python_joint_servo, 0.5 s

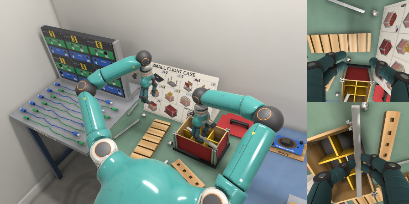R joints 143 47 -99 102 121 -77 -85, 439 -17 164, -4 -2 -100, -95 31 4, 6, tips 0 -12 144, 12 11 146, -12 11 147. L joints 128 83 -78 96 -69 103 44, 499 290 248, 0 0 -100, 100 0 0, 44, tips 0 31 145, 12 -30 147, -12 -30 147. Torso joints 388. Base. Camera -337 -371 1124, 60 47 -65, 52 -84 -12
right.servo_j([2.503, 0.816, -1.724, 1.773, 2.110, -1.351, -1.485])
right.gripper.move(0.006)
right.move_thumb(0.000, -0.012, 0.144)
right.move_index(0.012, 0.011, 0.146)
right.move_middle(-0.012, 0.011, 0.147)
left.servo_j([2.235, 1.443, -1.357, 1.679, -1.205, 1.798, 0.772])
left.gripper.move(0.044)
left.move_thumb(0.000, 0.031, 0.145)
left.move_index(0.012, -0.030, 0.147)
left.move_middle(-0.012, -0.030, 0.147)
torso.move(0.388)
base.move(0.000, 0.000, 0.000)

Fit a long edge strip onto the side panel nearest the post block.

right.servo_j([2.479, 0.721, -1.671, 1.725, 2.102, -1.379, -1.686])
right.gripper.move(0.000)
right.move_thumb(0.000, 0.013, 0.131)
right.move_index(0.012, -0.008, 0.137)
right.move_middle(-0.012, -0.008, 0.137)
left.servo_j([2.239, 1.444, -1.355, 1.678, -1.204, 1.801, 0.772])
left.move_thumb(0.000, 0.032, 0.145)
left.move_index(0.012, -0.030, 0.146)
torso.move(0.387)
